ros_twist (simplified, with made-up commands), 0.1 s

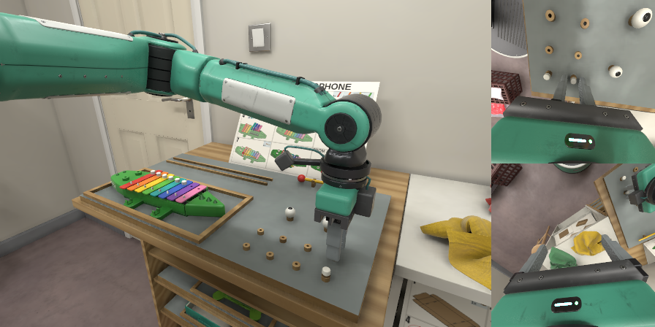R 577 -155 281, 0 0 -100, 10 100 0, 110. L 540 77 42, 0 0 -100, 96 29 0, 23. Base. Camera 197 -109 336, 60 71 -36, 76 -65 -4

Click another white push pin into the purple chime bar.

right_twist: {linear: {x: 0.000, y: 0.000, z: 0.000}, angular: {x: 0.00, y: 0.00, z: 0.00}}
right_gripper: {position: 0.110}
left_twist: {linear: {x: -0.005, y: -0.004, z: -0.002}, angular: {x: 0.01, y: -0.05, z: 0.00}}
left_gripper: {position: 0.000}
cmd_vel: {linear: {x: 0.000, y: 0.000}, angular: {z: 0.00}}
